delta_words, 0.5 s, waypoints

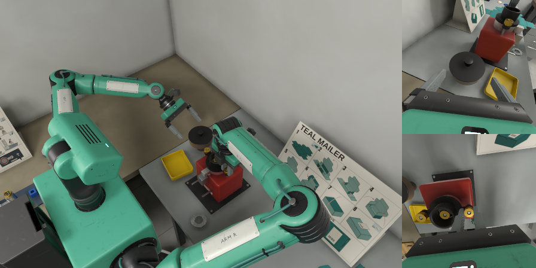R 45 965 657, 0 100 -1, 64 -1 -76, 21. L -99 1039 925, 64 58 -50, -62 1 -78, 110. Base. Camera 1142, -4 76 65, 100 5 0

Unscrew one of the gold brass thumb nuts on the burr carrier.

R right 0 ccw 60 tipleft 1 close 21 L right 1 up 33 near 3 tipaway 12 cw 13 tipleft 11 close 52 B500500500
